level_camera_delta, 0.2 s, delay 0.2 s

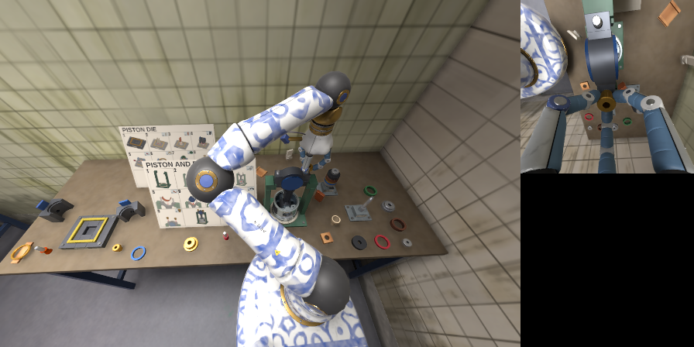R 161 431 380, 1 100 -1, 55 0 84, 20, tips 0 -19 145, 15 9 145, -15 8 145. Base. Camera 752, 0 77 63, 100 0 0

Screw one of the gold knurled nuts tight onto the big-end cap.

R500500500500500500506t500497499i503502500m497502500 B500500500
